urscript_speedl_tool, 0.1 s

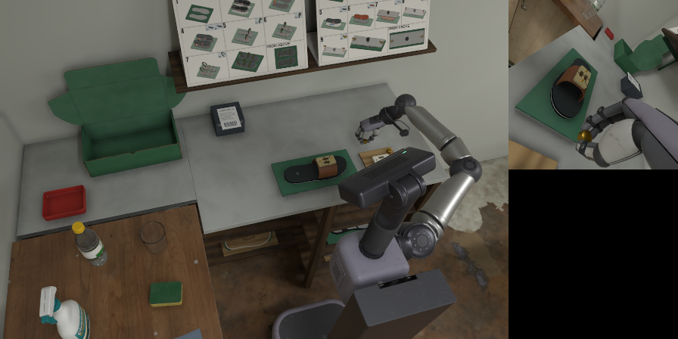R 433 1153 1000, 1 100 0, -100 1 3, 10, tips 12 27 104, 20 50 106, 5 50 105, -8 37 47. Base. Camera 1274, 1 80 60, 100 -2 0

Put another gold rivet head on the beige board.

speedl(in_tool([-0.037, -0.035, 0.145, -0.04, 0.01, 1.79]), a=5)
rq_move(255)
set_thumb([0.000, 0.000, 0.000])
set_index([0.000, 0.000, 0.000])
set_middle([0.000, 0.000, 0.000])
set_ring([0.000, 0.000, 0.000])
set_base([0.000, 0.000, 0.00])
